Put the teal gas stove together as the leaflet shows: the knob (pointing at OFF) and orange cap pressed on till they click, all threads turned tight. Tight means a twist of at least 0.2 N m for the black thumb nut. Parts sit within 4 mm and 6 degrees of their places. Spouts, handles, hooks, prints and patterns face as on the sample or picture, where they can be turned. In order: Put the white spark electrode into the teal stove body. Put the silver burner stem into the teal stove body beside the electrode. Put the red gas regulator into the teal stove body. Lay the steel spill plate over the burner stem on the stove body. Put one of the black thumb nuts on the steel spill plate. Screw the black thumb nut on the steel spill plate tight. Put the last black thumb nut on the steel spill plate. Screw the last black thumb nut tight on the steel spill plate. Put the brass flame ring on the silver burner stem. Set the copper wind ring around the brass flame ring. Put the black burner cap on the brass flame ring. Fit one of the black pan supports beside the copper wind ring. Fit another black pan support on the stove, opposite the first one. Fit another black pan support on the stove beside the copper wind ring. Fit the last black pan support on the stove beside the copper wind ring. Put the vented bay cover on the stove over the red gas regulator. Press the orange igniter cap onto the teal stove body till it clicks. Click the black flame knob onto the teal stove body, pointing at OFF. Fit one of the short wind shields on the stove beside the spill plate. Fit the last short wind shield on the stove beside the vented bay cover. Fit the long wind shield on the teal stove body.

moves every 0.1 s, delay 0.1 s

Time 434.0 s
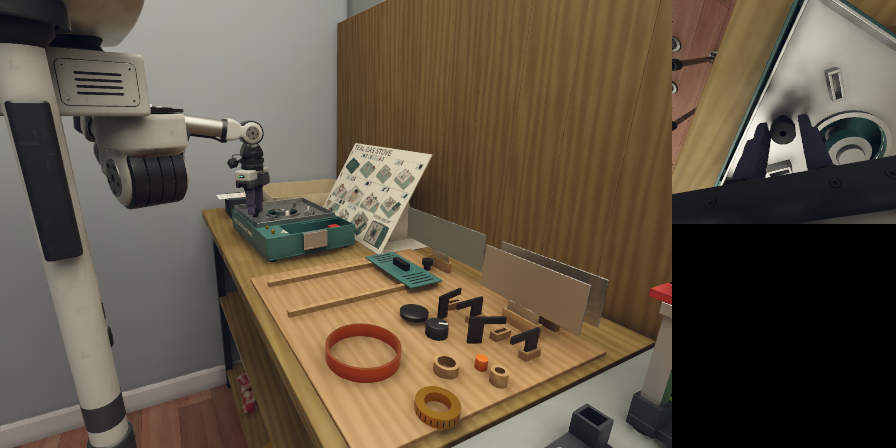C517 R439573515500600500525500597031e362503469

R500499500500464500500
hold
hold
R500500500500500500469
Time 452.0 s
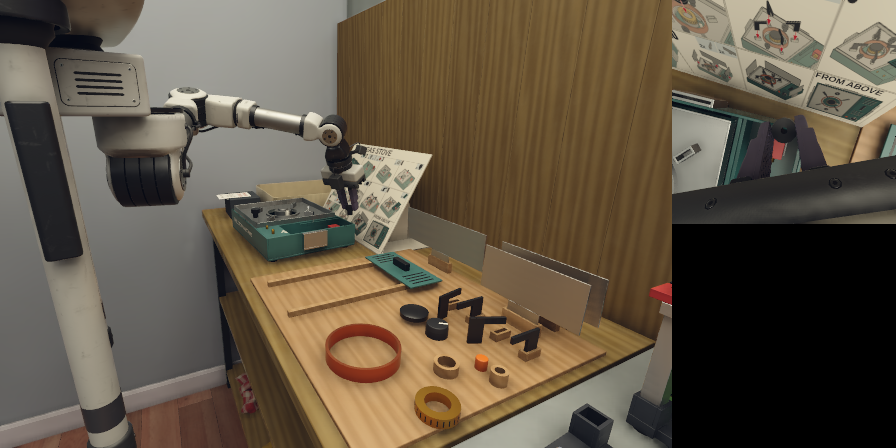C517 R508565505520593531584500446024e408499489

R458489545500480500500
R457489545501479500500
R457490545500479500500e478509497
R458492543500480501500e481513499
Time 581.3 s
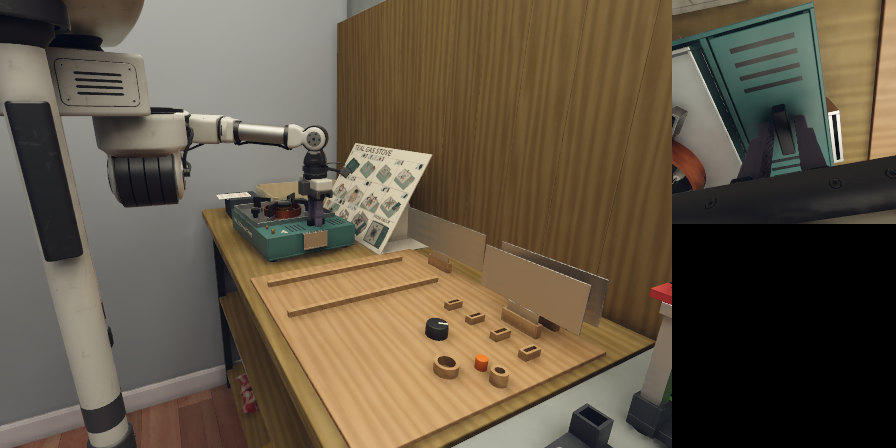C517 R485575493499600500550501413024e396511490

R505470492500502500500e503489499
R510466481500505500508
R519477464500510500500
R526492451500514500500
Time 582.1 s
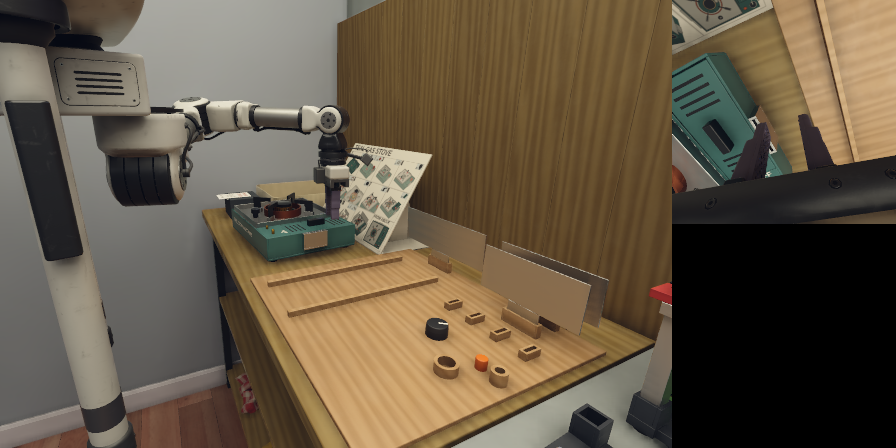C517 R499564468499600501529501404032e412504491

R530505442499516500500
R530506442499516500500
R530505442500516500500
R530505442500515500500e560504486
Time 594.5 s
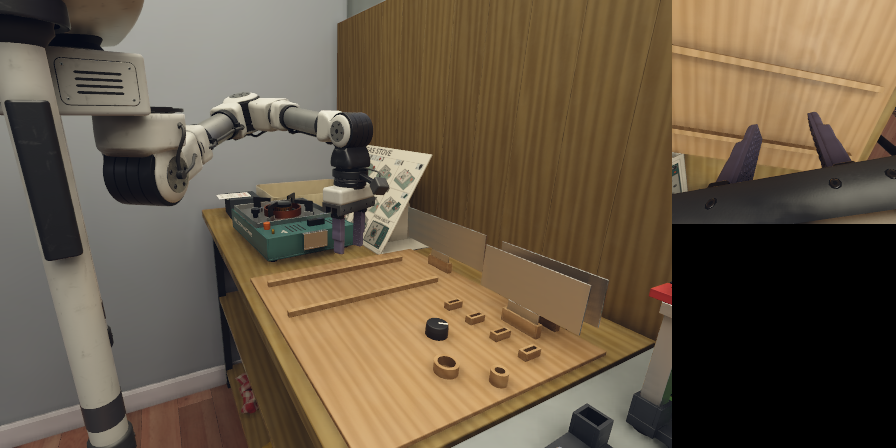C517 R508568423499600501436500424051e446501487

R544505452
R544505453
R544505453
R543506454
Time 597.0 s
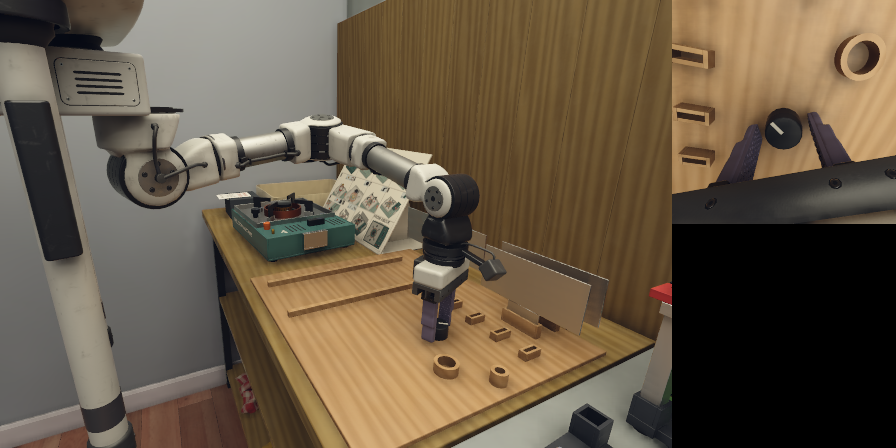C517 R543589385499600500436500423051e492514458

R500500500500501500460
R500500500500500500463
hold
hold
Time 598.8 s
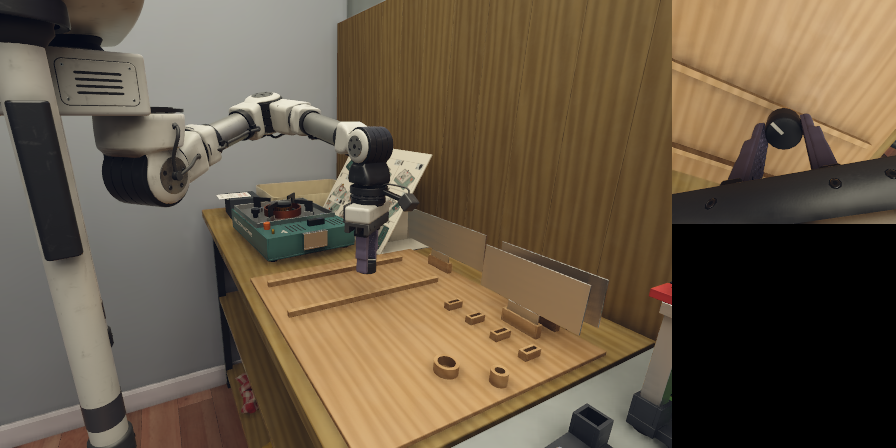C517 R512573417500600499458500409036e453501485

R455488547501489501500
R456488547501489501500e424499507
R456488547500489501500
R456489547500489500500
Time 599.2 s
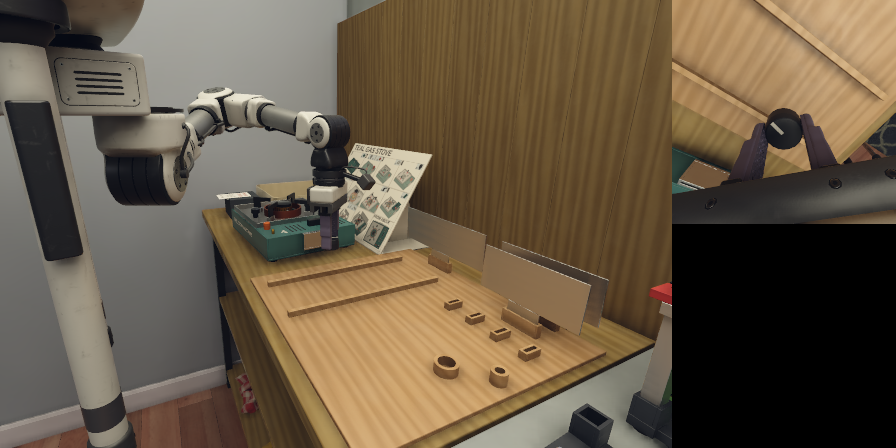C517 R494568436500600500473500404036e422499490

R456489547500488500500
R456489546501488501500
R457489547501489501500
R457491546500489501500
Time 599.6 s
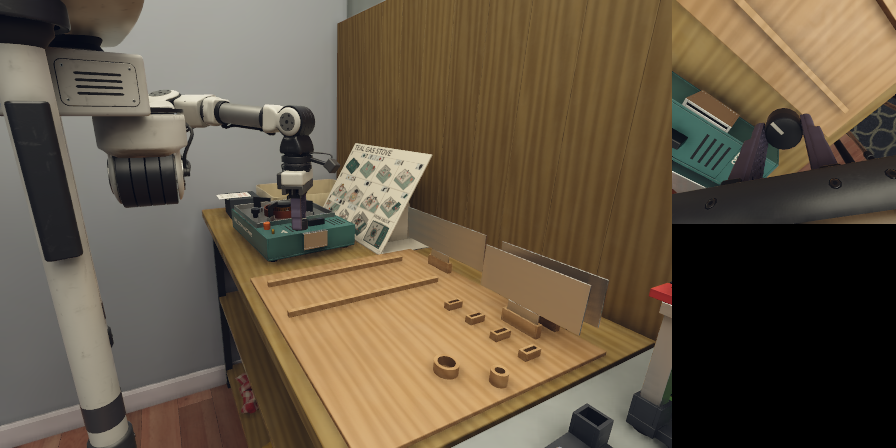C517 R476564455500600499489499401036e391501486

R462500540500490500500
R470510532500492500500
R483517519
R494519507
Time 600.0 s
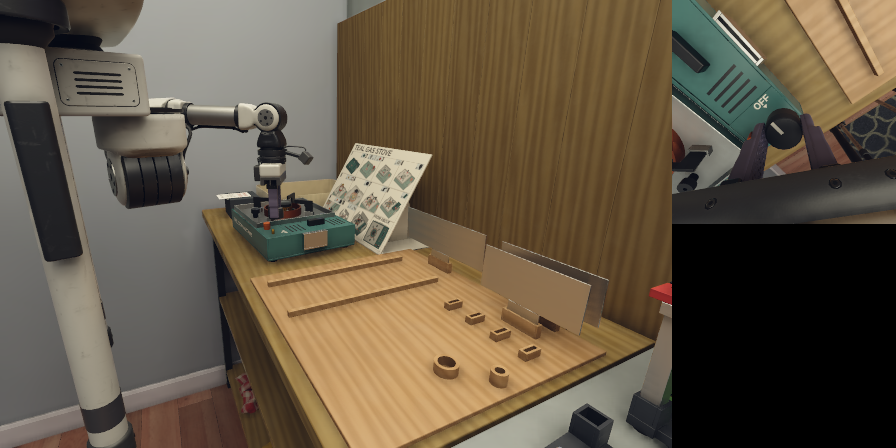C517 R460563471500600499503499400036e370505476

R500513500
hold
hold
hold
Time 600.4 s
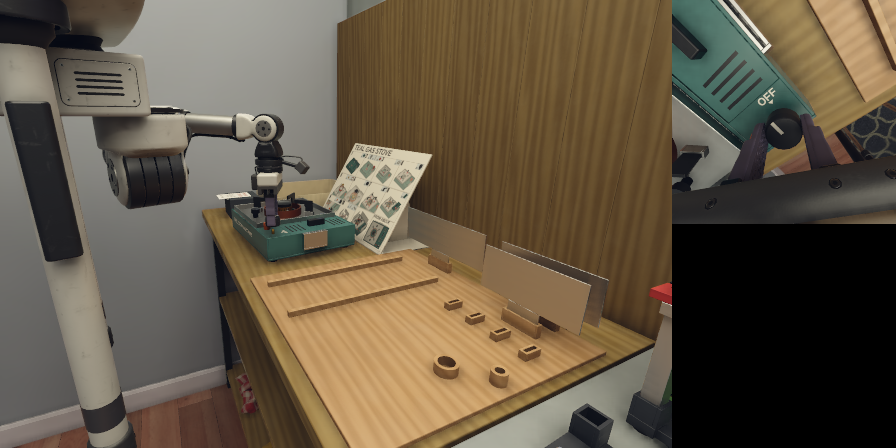C517 R459568473500600499504499400036e369507476

R500504499
R500508499501500501500
R500510499
R500508500
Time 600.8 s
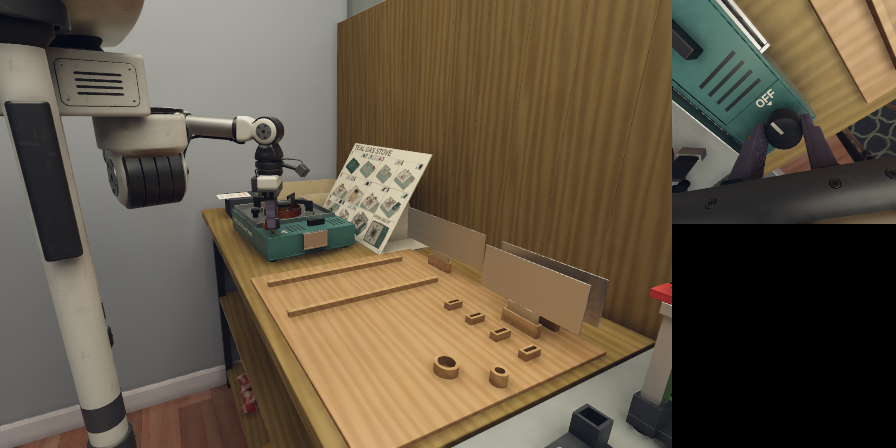C517 R459570473499600500504500400036e369507476

R500505500
R500502500
hold
hold
R500503500
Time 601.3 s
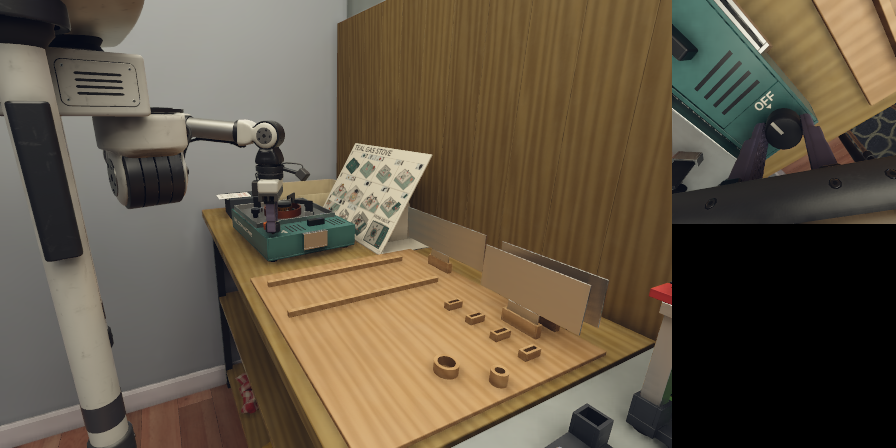C517 R459572473499600500504500400036e369508477

R500507500
R500508500
R500507500
R500508500
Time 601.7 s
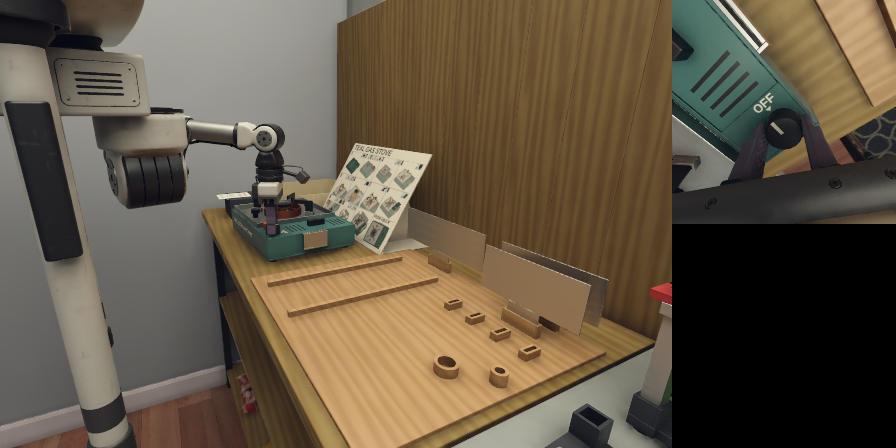C517 R459574473499600500504500400036e369509477

R500510500
R500513500
R500515500
hold
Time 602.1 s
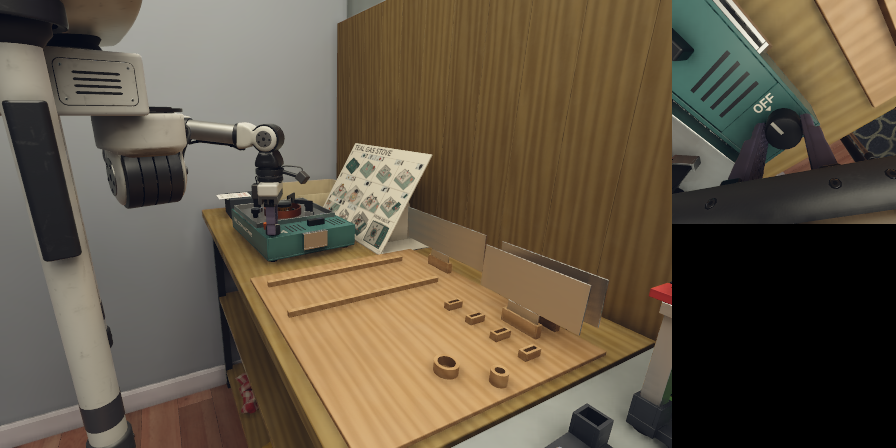C517 R459574473499600501504501400036e369509477

R500513499499500500500
hold
hold
R500508499
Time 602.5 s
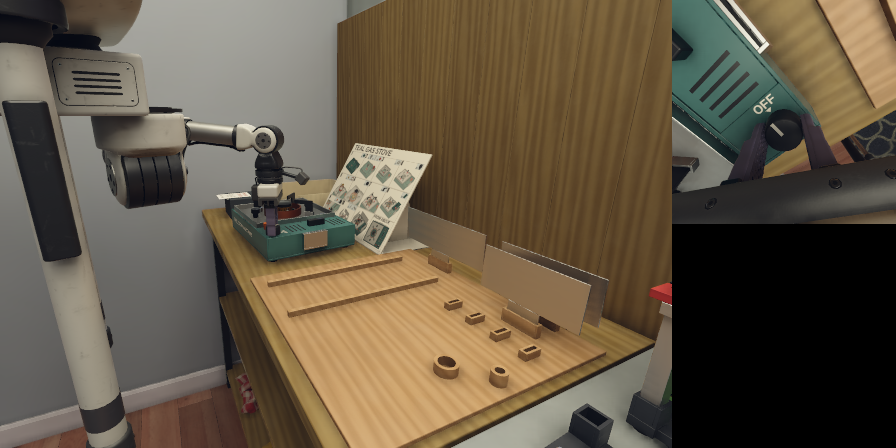C517 R459575473500600501504501400036e369510477

R500505499
R500501499
R500498499
hold
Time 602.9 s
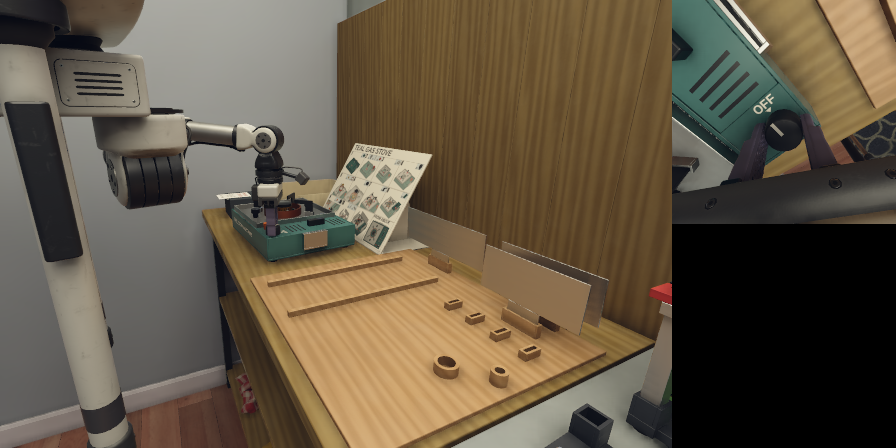C517 R459575473499600500504500400036e369510477

R500497499
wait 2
R500499499
R500500499500500500510
R500500499499500500507
hold
R500500500
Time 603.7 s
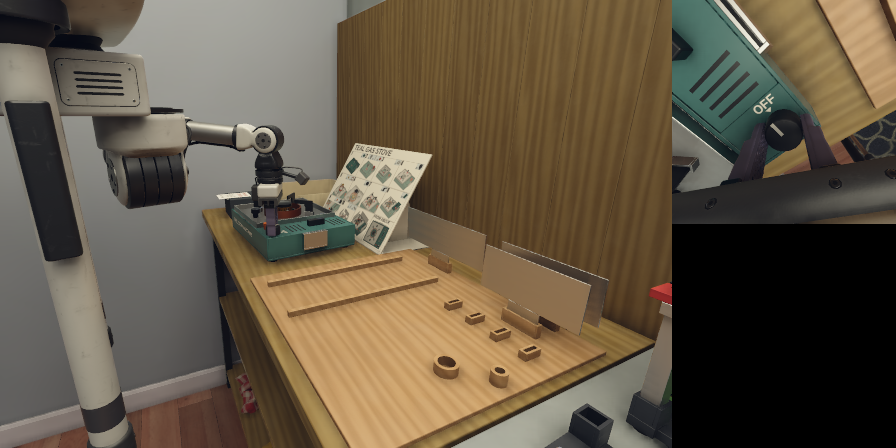C517 R459575473499600500504500400041e369509477

hold
hold
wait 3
R500492500
R501482499
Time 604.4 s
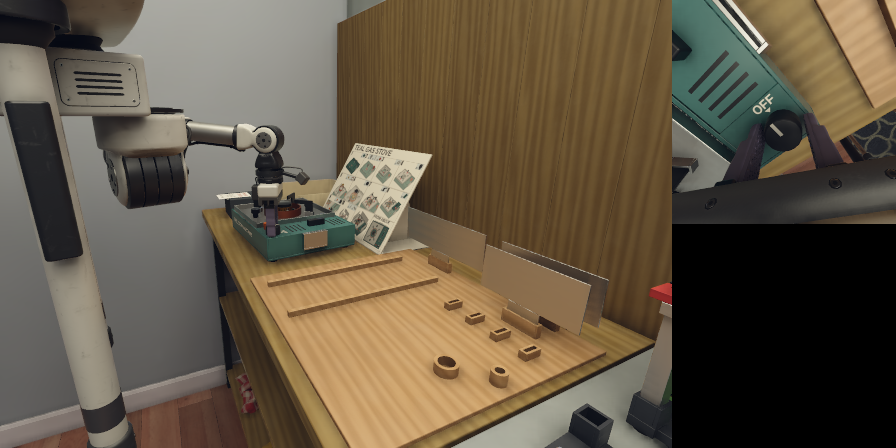C517 R459575473499600500504500400043e369510477

R506470497501502500500
R514463492500504500476
R531469483500508500500
R546482474500511500500
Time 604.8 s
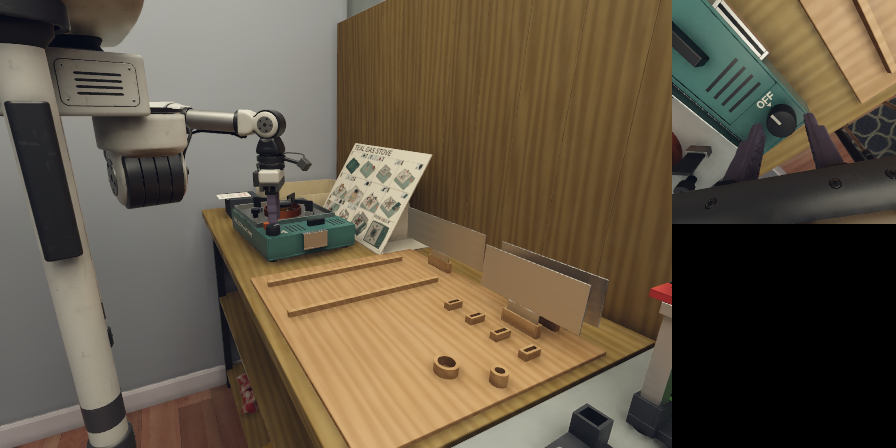C517 R461564471499600500501500400043e371504477

R554491468500513501500
R555493467500514500500
R554494467499514499500
R554494468499514499500e569497512
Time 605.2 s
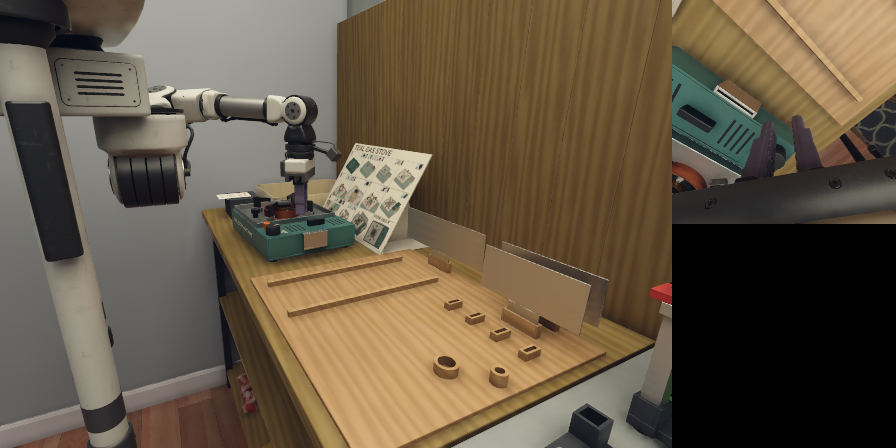C517 R481558459499600501484500401019e396498486

R555495468500514500500
R555495468500514500500
R555494468500514499500
R554494468500513499500
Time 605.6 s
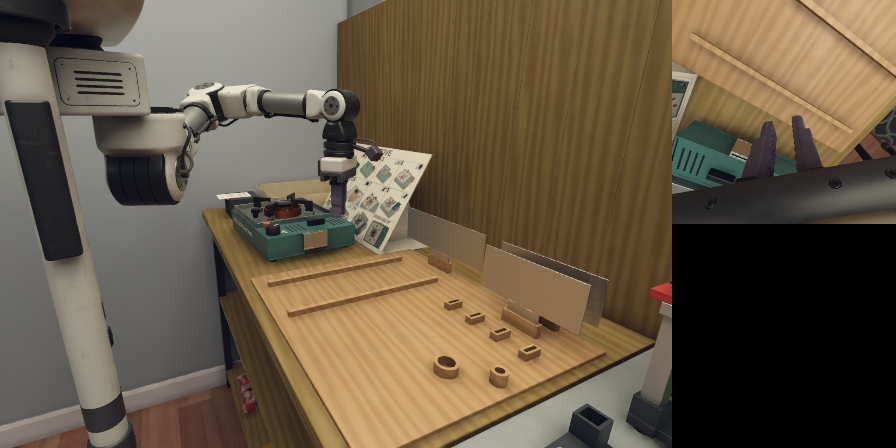C517 R504556446499600500465500406019e425496489

R554494468500513499500
R554495468500514500500
R555494469500514499500
R555495469500514499500
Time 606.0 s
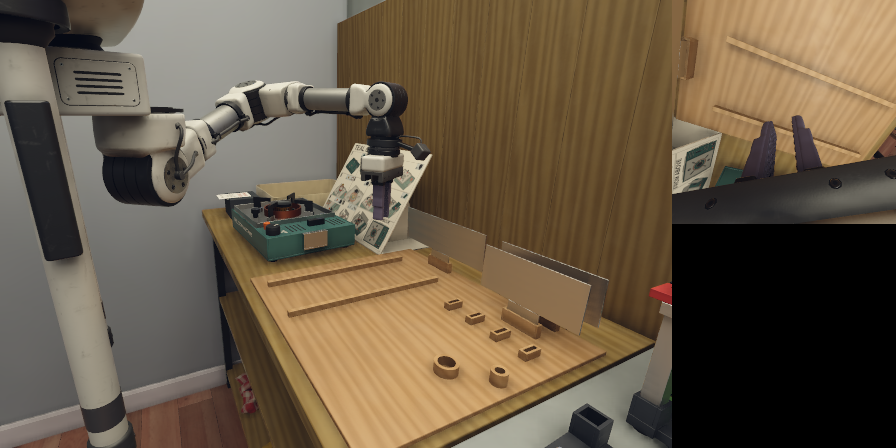C517 R526553433499600500448500415019e451495483

R555495469500514499500
R554495469500514500500
R554494469500513499500
R555495469500513499500
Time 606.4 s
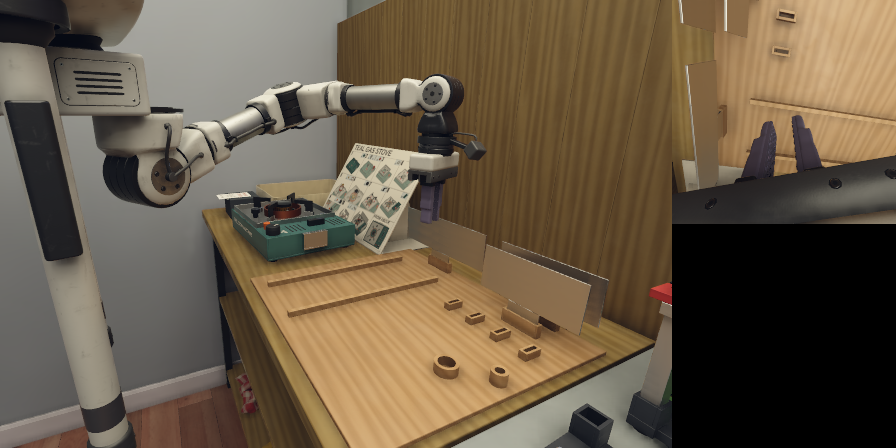C517 R548551420499600500432499427019e474497471

R555495469501514499500
R555495469501514500500
R555495470500514499500
R553497471500513499500
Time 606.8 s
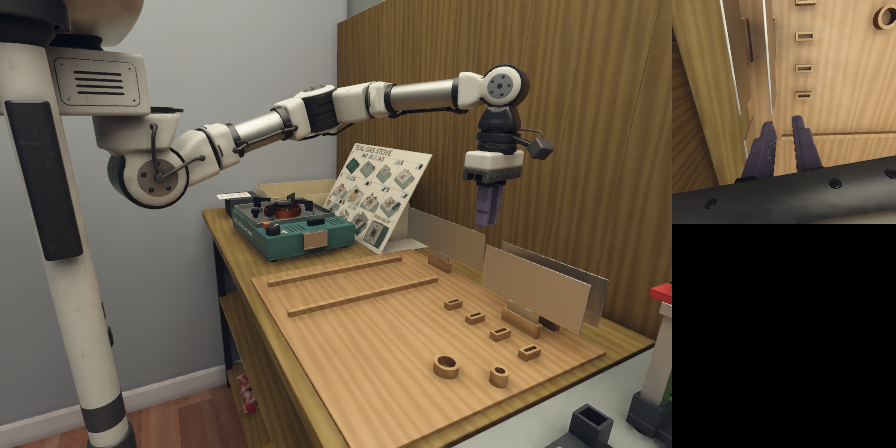C517 R570548406499600500419500441019e493500451

R546506475500511499500
R536515481501509500500
R521521491501505499500
R508520498
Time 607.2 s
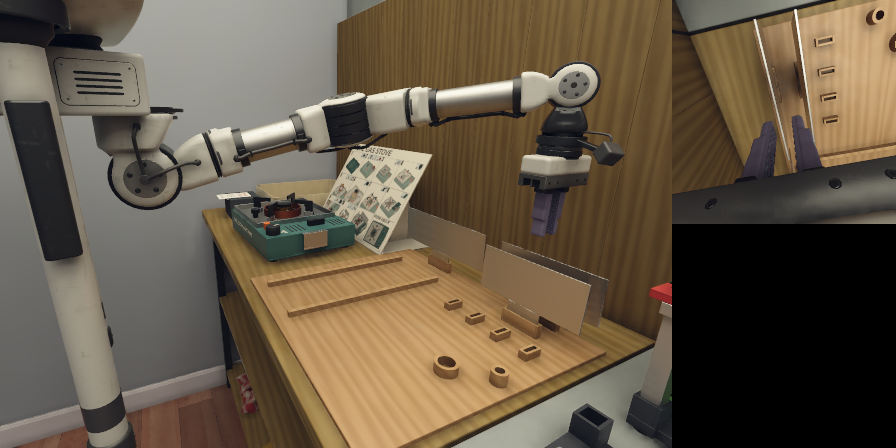C517 R589549395499600500411499455019e505505425

R501513503500500499500
R500505502
hold
hold
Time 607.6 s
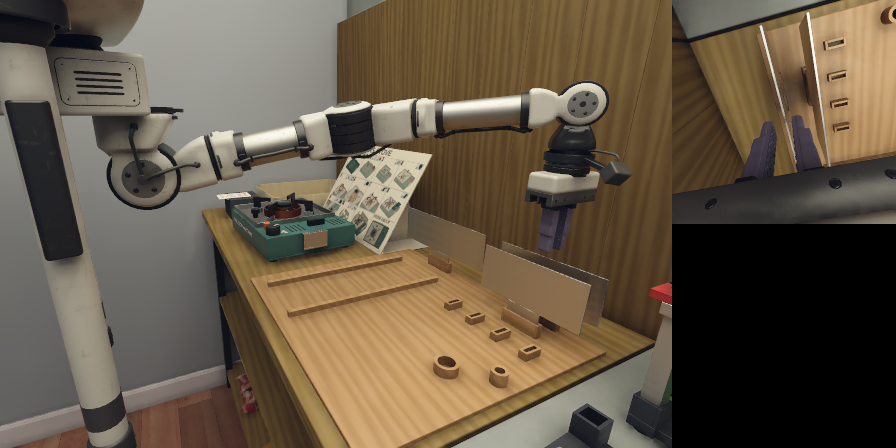C517 R591555395500600500410500457019e506508424

R500506499
R501513498
R501519499
R501520500
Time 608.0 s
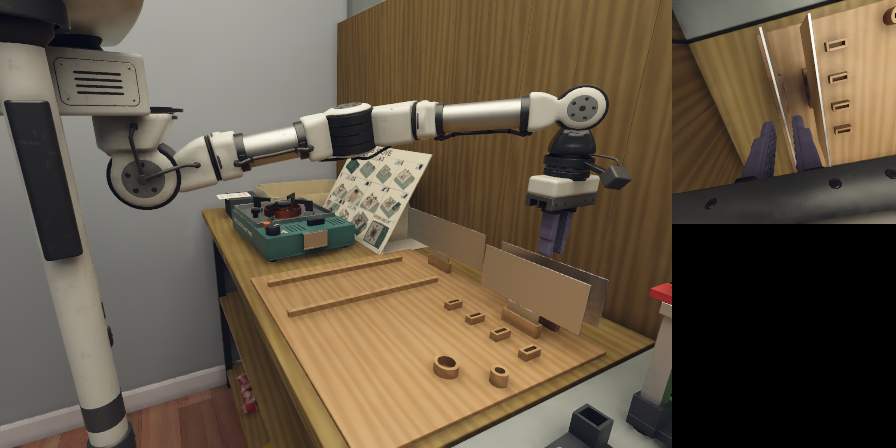C517 R591557394500600500410500456019e506509424

R500520501
R500517501
R500510501
hold
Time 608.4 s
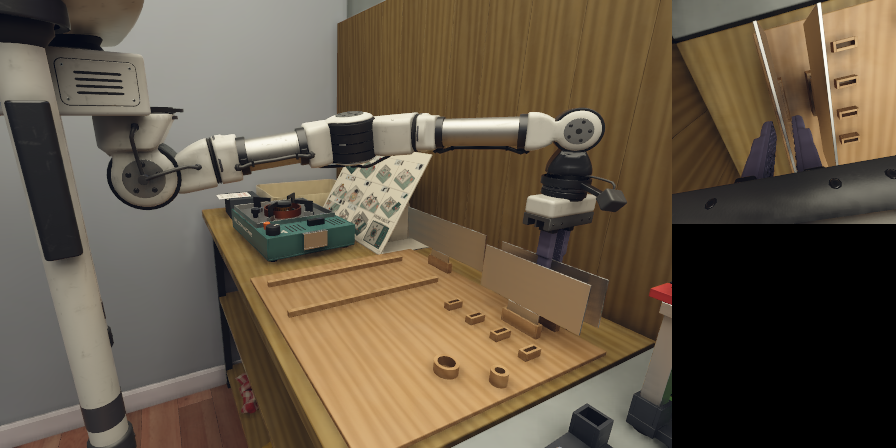C517 R591565394500600500410500456019e507513426

hold
R500500500500500500481
hold
hold
hold
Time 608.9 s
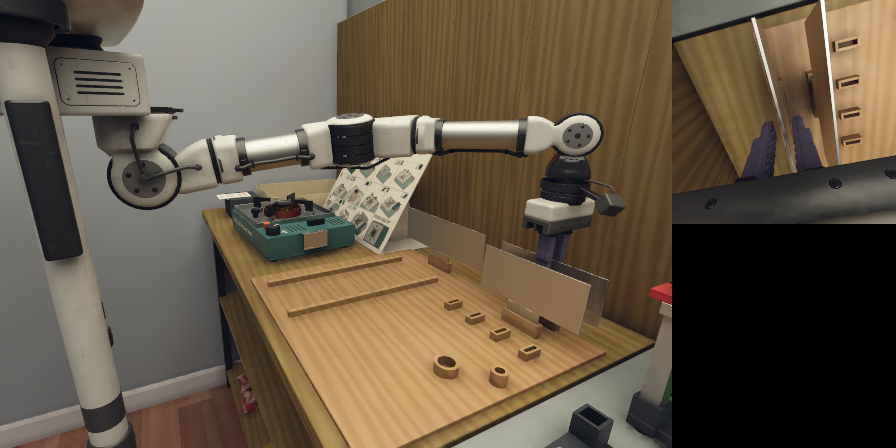C517 R591566394500600500410500456018e507513426

hold
hold
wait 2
R500492499
R500482499
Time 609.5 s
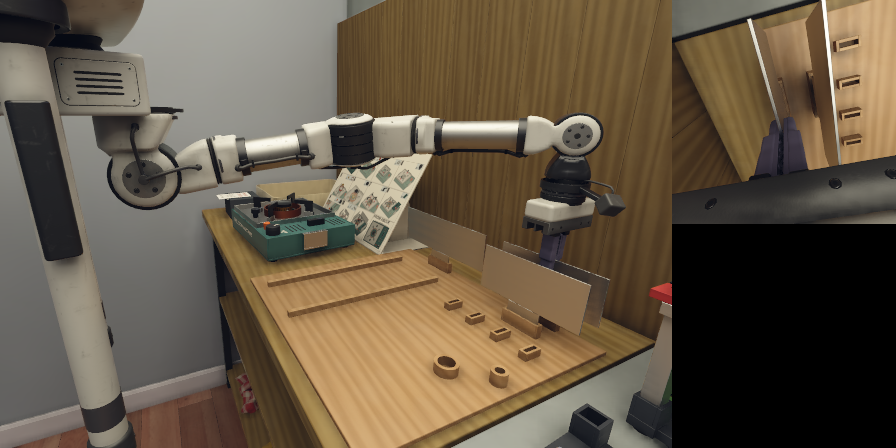C517 R591566394500600501410500456002e507513426

R500466500
R498455503
R490451513499497500500
R481458526500493500500
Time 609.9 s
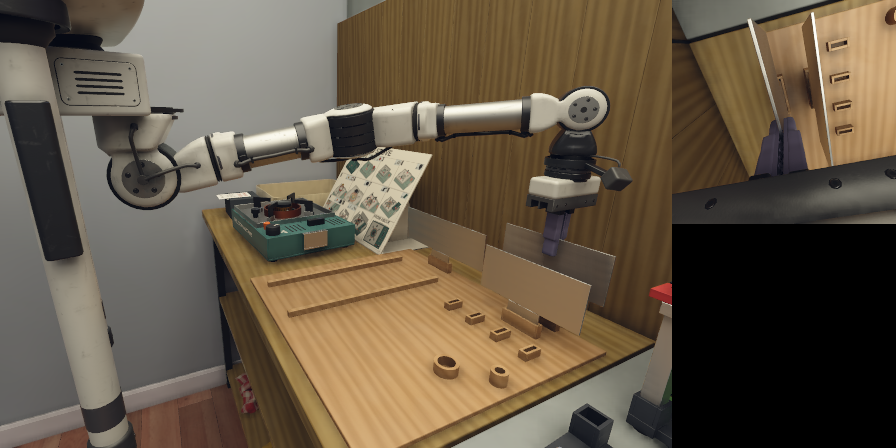C517 R591554395500600500410500457002e506508423

R471474541500489500500
R465488548500487500500
R462496552499486500500
R462497551499486501500
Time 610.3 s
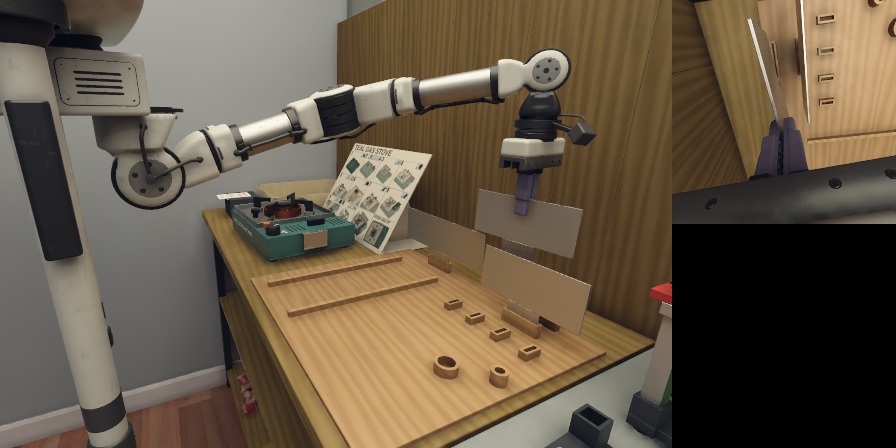C517 R581542409501600501416501445002e498500442

R461497552500486501500
R461497552500486501500
R461497552500486500500
R462497551500486500500
